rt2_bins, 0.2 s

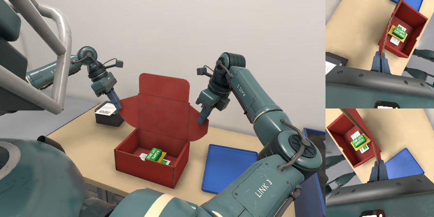R 591 -145 198, 10 32 -94, 94 -33 -1, 2. L 586 172 185, 14 -47 -87, -95 -30 1, 2. Base. Camera -77 -280 561, 83 34 -44, 39 -92 2

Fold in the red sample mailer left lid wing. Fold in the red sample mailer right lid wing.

0 123 130 128 127 127 100 255 121 125 128 128 128 156 255 128 128 128
